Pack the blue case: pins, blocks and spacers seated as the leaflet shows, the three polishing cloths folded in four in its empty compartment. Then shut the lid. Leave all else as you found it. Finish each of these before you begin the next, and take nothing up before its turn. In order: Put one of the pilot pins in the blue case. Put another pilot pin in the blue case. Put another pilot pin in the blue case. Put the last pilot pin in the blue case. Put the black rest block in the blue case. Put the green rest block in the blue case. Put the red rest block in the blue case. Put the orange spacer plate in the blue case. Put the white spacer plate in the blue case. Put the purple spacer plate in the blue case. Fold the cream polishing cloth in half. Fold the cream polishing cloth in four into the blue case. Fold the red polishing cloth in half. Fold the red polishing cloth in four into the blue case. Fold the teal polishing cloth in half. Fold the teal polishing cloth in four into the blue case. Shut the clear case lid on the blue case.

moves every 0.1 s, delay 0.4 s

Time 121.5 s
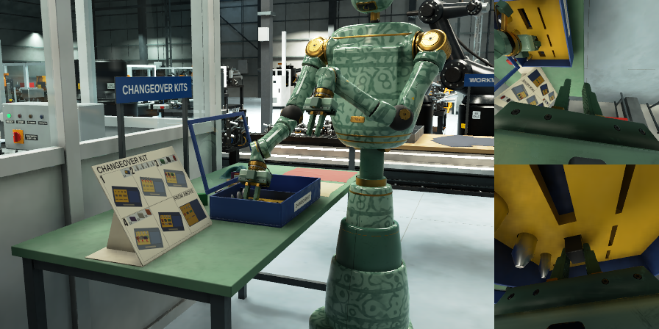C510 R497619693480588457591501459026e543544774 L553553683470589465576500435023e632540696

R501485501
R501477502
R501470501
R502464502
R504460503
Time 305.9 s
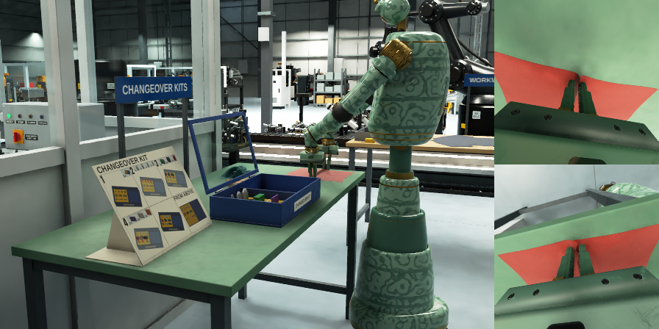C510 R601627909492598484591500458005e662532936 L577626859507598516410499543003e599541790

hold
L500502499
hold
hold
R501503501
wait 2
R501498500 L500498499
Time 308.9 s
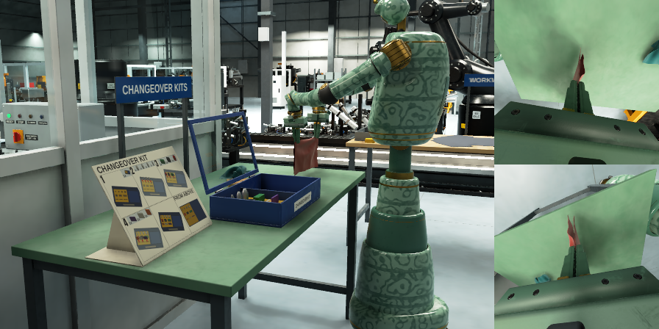C510 R588585917492598485585499447002e660513947 L558584870510598514416501554002e586523797

hold
hold
hold
hold
hold
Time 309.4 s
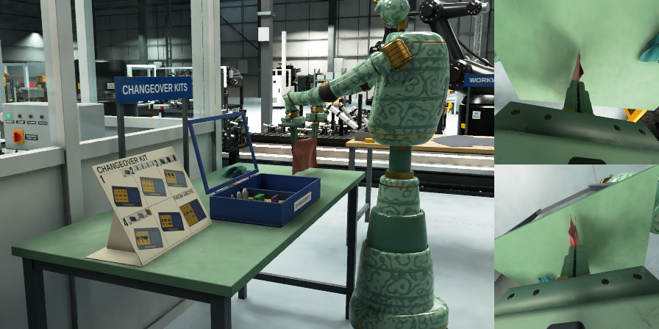C510 R587585918491599485583499445002e658513947 L556584871510599514416500555002e586520801

hold
hold
hold
hold
hold
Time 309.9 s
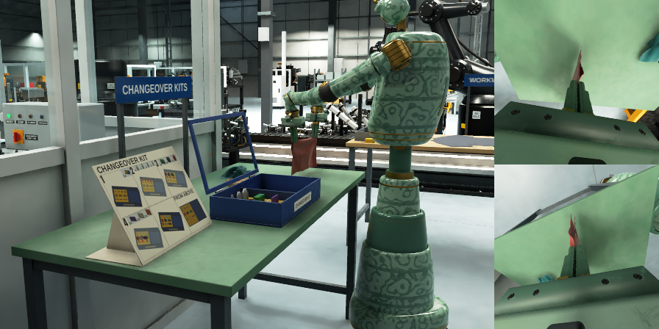C510 R587585918491599485584499445002e658514947 L556584871510599514416500555002e586520801

hold
B501506500
B502517500
B503528501
B505538502
B506547501
B507554501
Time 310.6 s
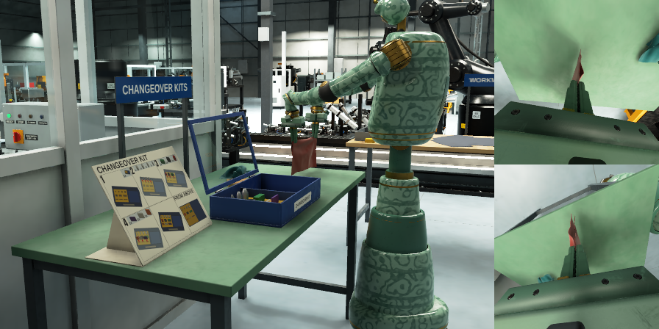C510 R586585917491598485584499445002e658514946 L555584870509599514416500555002e586520800

B507560502
B508563502
B508564501
B508563502
B507560502
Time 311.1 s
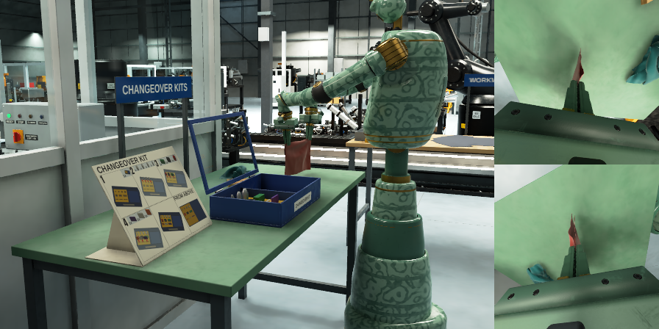C510 R575585895491599485584499445002e648514926 L544584848509599514416500554002e576520780

B507554501
B506546501
B505537501
B503528501
B502517501
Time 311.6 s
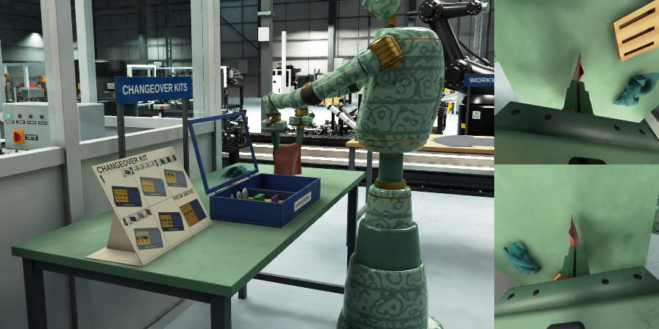C510 R559585864492599485584499446002e632514896 L529585817509598514416500554002e562520749

hold
hold
hold
hold
hold
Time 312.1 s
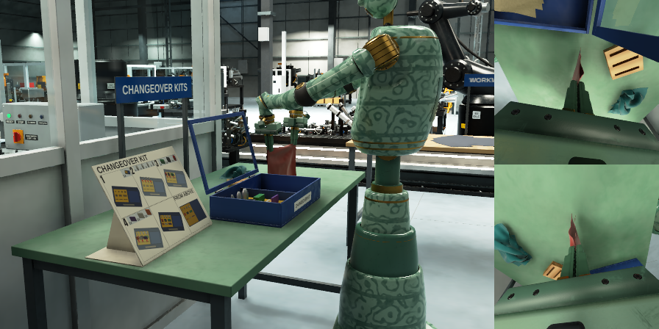C510 R552585849492599486584499446002e624514880 L522584802509598515415500553002e554520733

hold
hold
hold
hold
hold
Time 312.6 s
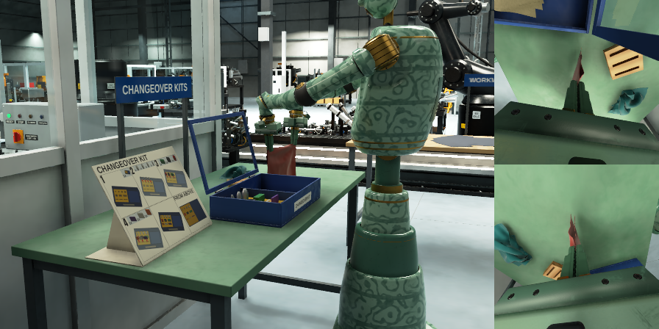C510 R552585849492599485584499446002e624514879 L522584802509599514415500553002e554520733

hold
hold
hold
R504501497 L504501497
R509503494 L509503495
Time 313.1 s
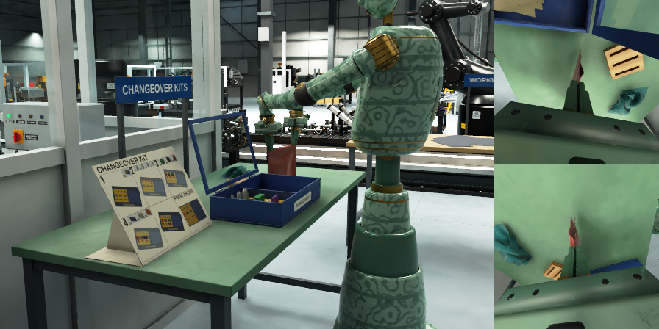C510 R553585850492599485584499446002e624514880 L522584803509599514415500553002e554520733

R515505492 L515506491
R519507490 L519507489
R522509488 L522509487
R523510487 L523510486
R524512486 L524512486
R524513486 L524513486500500500500
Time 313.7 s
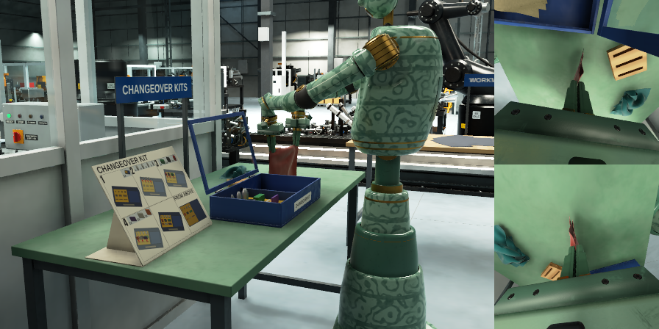C510 R555586848492599485584499446002e626514880 L525585801509599514415500553002e554523728

R524513487500500501500 L524514486
R523514487 L523514487
R522516487 L522516488
R520518488 L520519488
R519520489 L519521489
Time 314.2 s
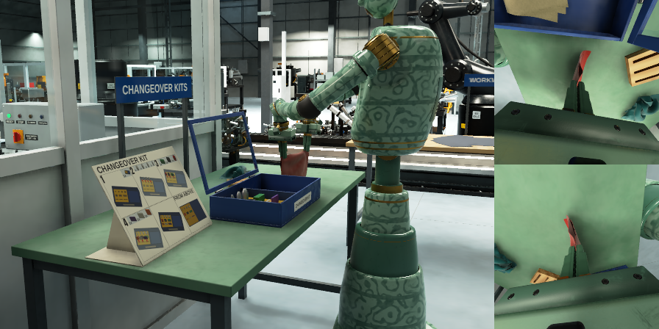C510 R568592841491599486584499446002e633516882 L538592794508599515415499553002e555532717

R518521489 L518521489
R517522490 L517522490
R516523491 L516523491
R515524491 L515524491
R515524492499500500500 L515524491
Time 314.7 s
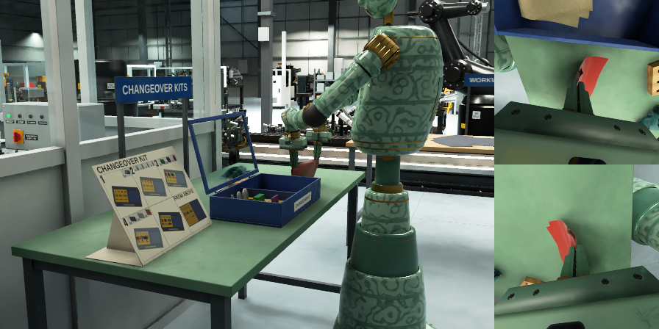C510 R579602835491599486584500446002e639520881 L549601788509599515415500553002e559539709

R515524492 L515524491
R515523491 L515523491
R515520491 L515520491
R515516491 L515517491
R513511493 L513512492
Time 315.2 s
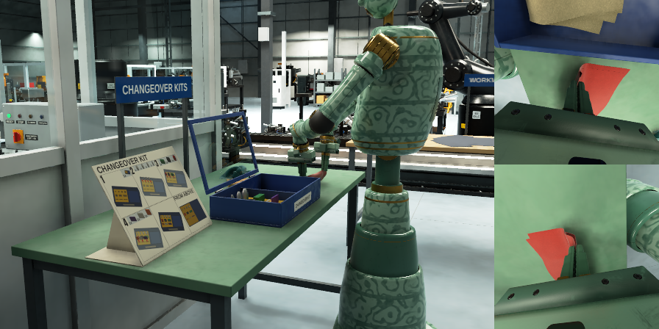C510 R587614830491598485584500446002e642526878 L558614783509599515415500553002e565544705

R510506494 L510506494
R506503497 L506503497
hold
hold
hold
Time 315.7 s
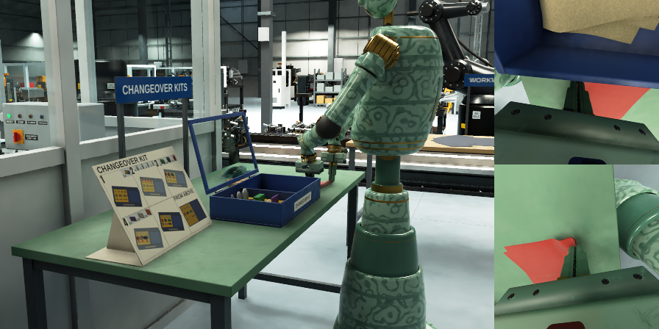C510 R595624825491598485584500446002e645531874 L565624778509599515415500553002e570548702

hold
Le488492501
Le478484503
Le475480505
Le476479507
Le477479509
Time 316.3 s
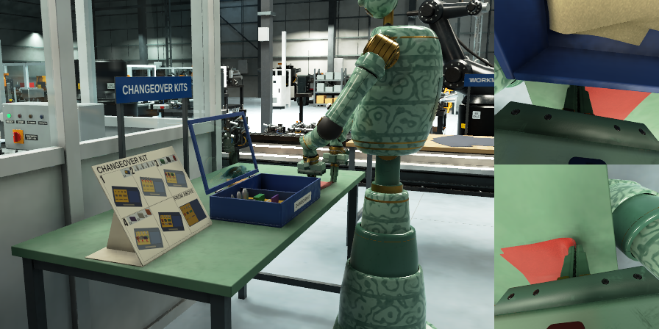C510 R597625825491598485584500446002e646532874 L567625778509599515415500553002e571549701

L500499500e479478511
L499499500e481477513
L499499499e486482511
Le494491505
hold
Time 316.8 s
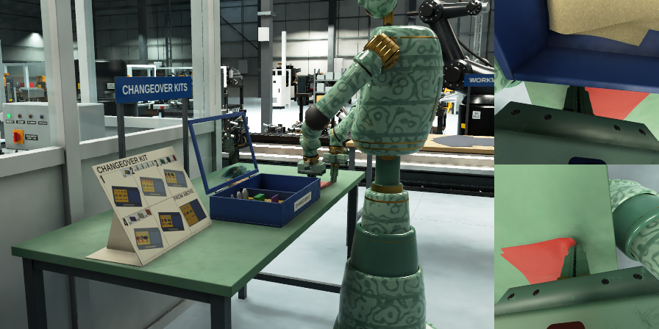C510 R597625825491598485584500446002e646532874 L567625778508599515415499553002e559539704

hold
hold
R504499497500500500540 L504499498500500500540
R509497494500500500540 L509498495500500500540
R514494492500500500534 L514494491500500500531
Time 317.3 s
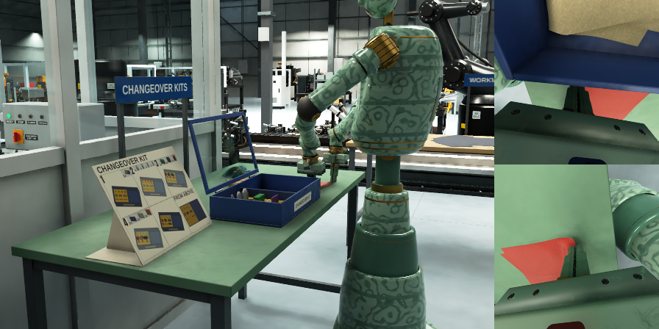C510 R597625825491598485584500446002e646532874 L567625778509599515415500553002e553532708

R515489491 L516489490
R509479494501498500500 L512479493500498500500
R500471500500495500500 L507471497500495500500
R488472506500491500500 L503472500500491500500
R478478510500487500500 L502478503500487499500
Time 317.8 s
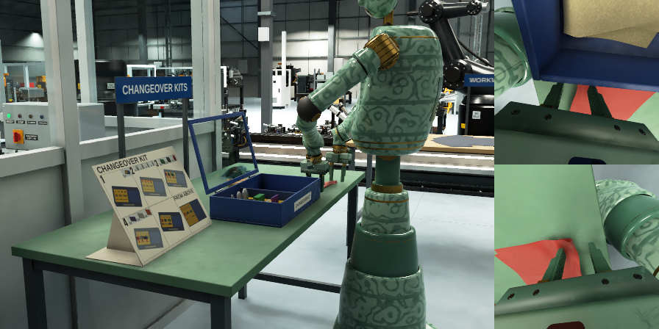C510 R601623822491598485585500447044e647531874 L571623775509598515415500553044e553532706

R472485512499484500500 L503485504501484499500
R470491512499483500500 L502490506501483500500
R469494510499483500500 L502493508501483500500
R469495510499483500500 L503495509501483500500
R470496508499483500500 L503497510501483500500
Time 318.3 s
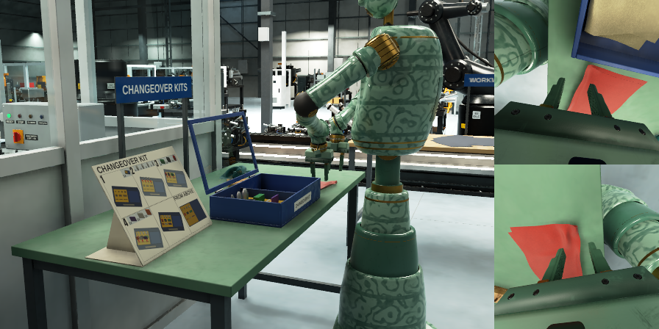C510 R596611824493598484592500460044e646526879 L574610774507598517408500539044e550528702

R471497507499483501500 L502498511501483500500
R472498506499483501500 L502498511501483500500
R473499504499483500500 L503498512502483500500
R475499501499483500500 L503499513502483500500
R477499499499483500500 L503500513501483501500
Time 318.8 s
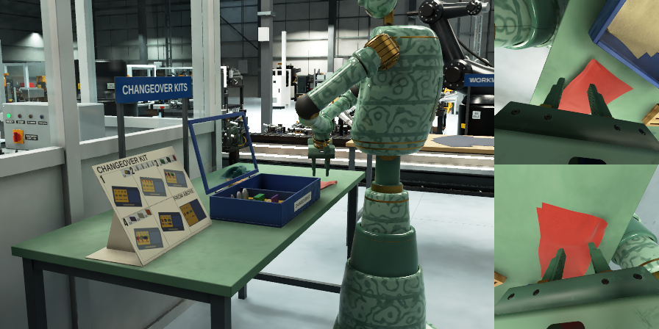C510 R580608829499598480600499491044e635523878 L575608779501598520400500508044e551530702

R479499498499482500500 L504500513501483501500e507506513
R481500496500483500500 L506500513501483500500
R483501494500483500500 L505501513501483500500
R486502492499483500500 L505501513501483501500
R489502491499483500500 L506502512501483501500
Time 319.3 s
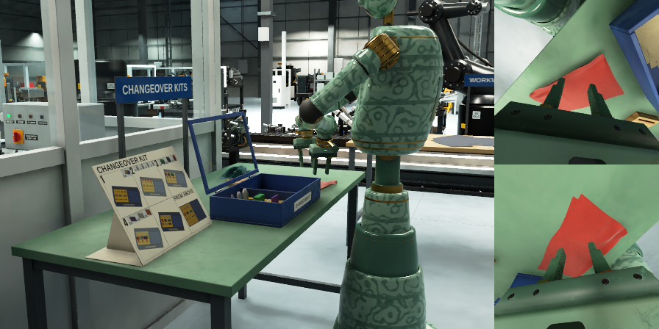C510 R566608830506597478597499523044e622524873 L576607786494598521403500476044e555534707

R492502490500483500500 L507503512501483501500
R494504489500483500500 L506504512501483501500
R495505488500483500500 L505505512501483501500
R496506488499483500500 L504506512501483501500
R498507488499483500500 L504508512501483501500
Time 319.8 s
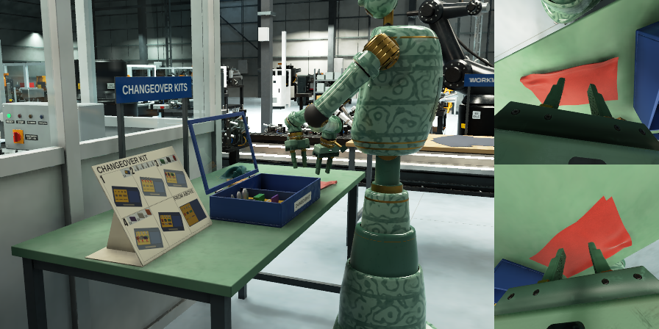C510 R558609826513597480585500553044e612526865 L579608792487597520416500446044e561539714

R499509489500485500500 L502508510500485501500
R499509491501488500500 L501508508500488501500
R500508494500491500500 L500508506501491501500
R500506496500494500500 L500507504501494500500
R500503498500497500500 L501503502500497500500
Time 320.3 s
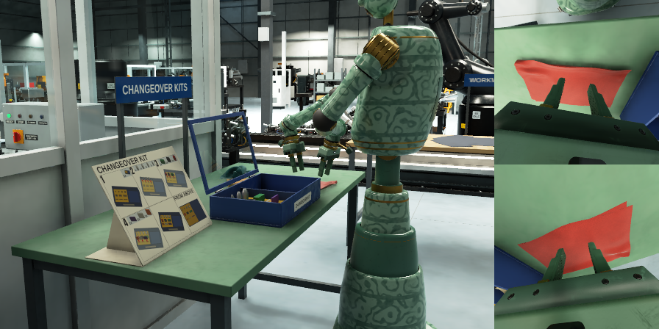C510 R556612820520597483564500577044e605529857 L581612799480597516437500423044e570543722

R500501499
hold
hold
R500500500 L500501500
R500505500 L501506500
